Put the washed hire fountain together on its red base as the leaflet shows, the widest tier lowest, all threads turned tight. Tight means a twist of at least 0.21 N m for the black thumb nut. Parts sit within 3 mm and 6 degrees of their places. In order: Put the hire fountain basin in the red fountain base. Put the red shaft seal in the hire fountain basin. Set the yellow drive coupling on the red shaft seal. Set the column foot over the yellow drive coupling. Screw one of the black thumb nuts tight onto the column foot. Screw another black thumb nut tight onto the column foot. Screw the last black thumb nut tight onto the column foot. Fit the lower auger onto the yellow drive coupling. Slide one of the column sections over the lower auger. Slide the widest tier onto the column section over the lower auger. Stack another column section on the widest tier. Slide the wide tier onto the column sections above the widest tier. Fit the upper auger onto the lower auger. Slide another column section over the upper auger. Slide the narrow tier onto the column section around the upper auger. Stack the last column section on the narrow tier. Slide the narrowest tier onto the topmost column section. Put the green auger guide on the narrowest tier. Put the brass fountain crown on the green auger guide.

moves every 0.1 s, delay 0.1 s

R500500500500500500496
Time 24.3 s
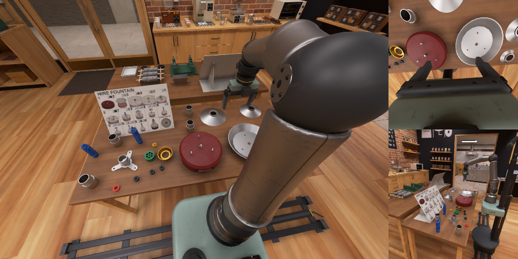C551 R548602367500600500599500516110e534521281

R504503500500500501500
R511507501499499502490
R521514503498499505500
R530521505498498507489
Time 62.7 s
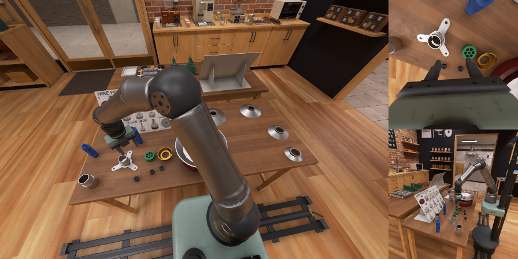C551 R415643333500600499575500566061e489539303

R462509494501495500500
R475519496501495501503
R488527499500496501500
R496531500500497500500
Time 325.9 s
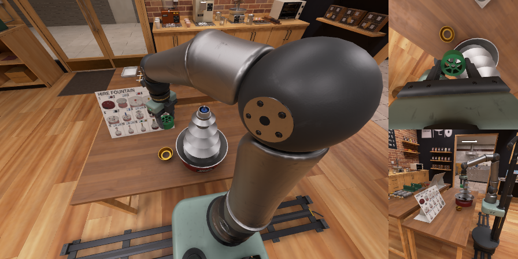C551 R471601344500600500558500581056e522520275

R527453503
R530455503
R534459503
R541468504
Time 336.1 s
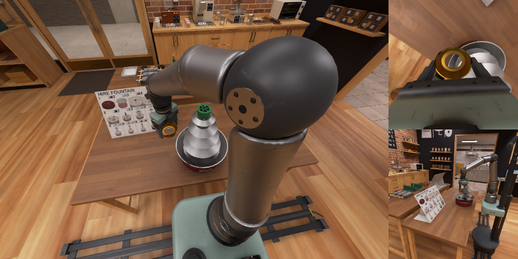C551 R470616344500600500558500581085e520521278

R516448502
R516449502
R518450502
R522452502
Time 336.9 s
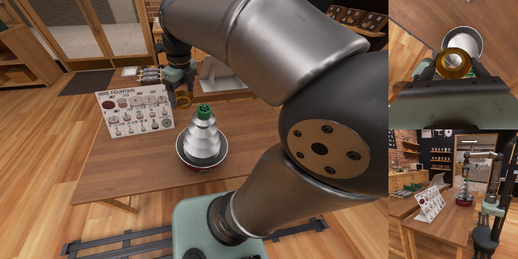C551 R490575346500600500558500581085e530519265

R538497503
R528502502
R516513501
R507523501
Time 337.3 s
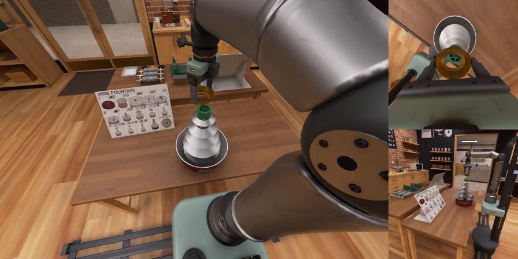C551 R507573347500600500558500581085e533519261

R502522500
R500515500
R499508500
hold
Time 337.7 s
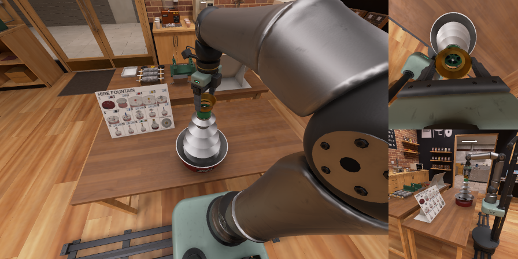C551 R509582347500600500558500581085e533519261

hold
R500499500
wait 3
R500504500
R500508500500500499500
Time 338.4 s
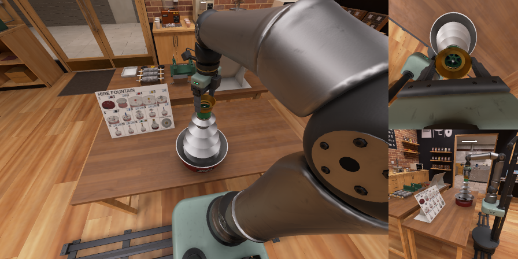C551 R508582347500600500558500581085e533519261

R500509500
R500508500
hold
hold
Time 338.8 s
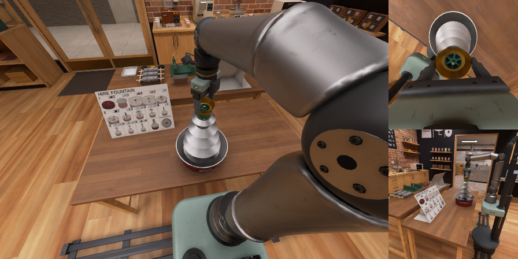C551 R508586347501600500558500581085e533519261

hold
R500501500500500500515
hold
hold
hold
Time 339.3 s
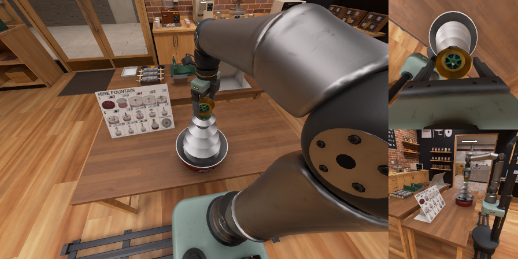C551 R508586347501600500558500581100e533519261

hold
hold
R500491500
R501482500
R504475501
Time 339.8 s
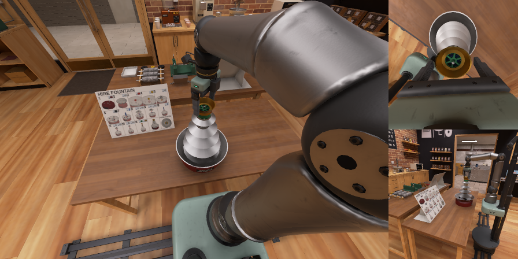C551 R508584347501600500558500581100e533519261

R510472503
R523477506
R536486510
R544492512
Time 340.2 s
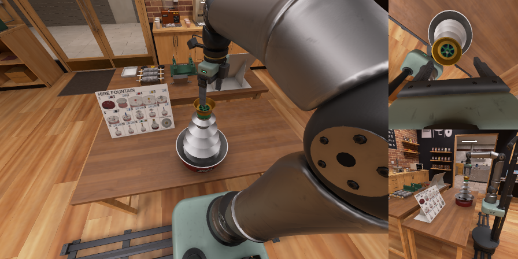C551 R516573349501600500558500581100e533519261

R545494512
R541496511
R534497509
R523497506
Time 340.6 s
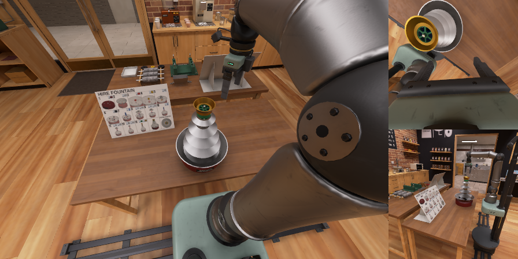C551 R534571354500600500558500581100e533519264

R515498504
R507499502
R502500501
R500500500
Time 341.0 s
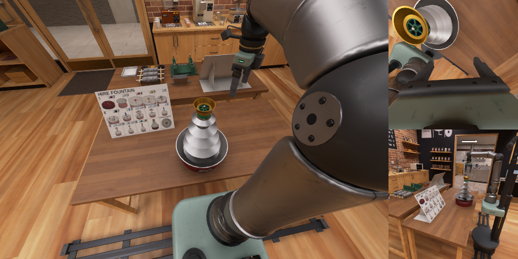C551 R540570356501600500558500581100e533519266

hold
hold
hold
hold
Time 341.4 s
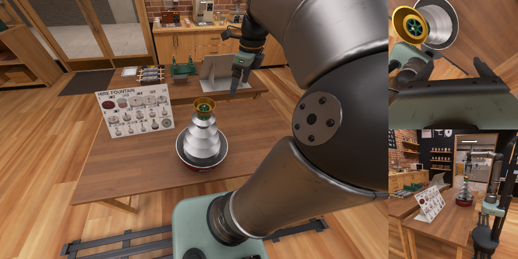C551 R540570356501600500558500581100e533519266

hold
hold
hold
hold
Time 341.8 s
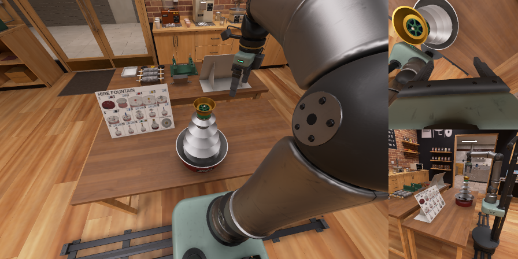C551 R540570356501600500558500581100e533519266

done
